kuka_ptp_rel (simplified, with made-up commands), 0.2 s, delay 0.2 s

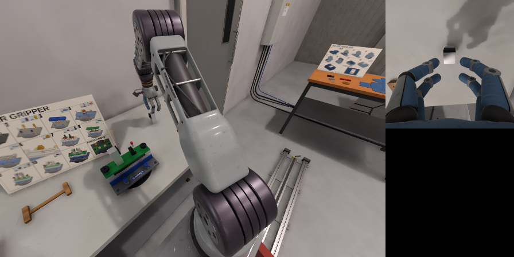R joints 18 49 72 0 60 -13, 924 -216 106, -1 0 -100, 100 -8 -1, 39, tips 18 -27 146, 18 28 147, -18 27 147, -18 -27 147. Torso joints 435. Base. Camera 258 129 564, 51 -54 -66, -73 -69 0

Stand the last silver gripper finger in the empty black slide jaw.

PTP_REL {A1 -0.02, A2 0.76, A3 0.40, A4 -0.01, A5 -1.27, A6 0.31}
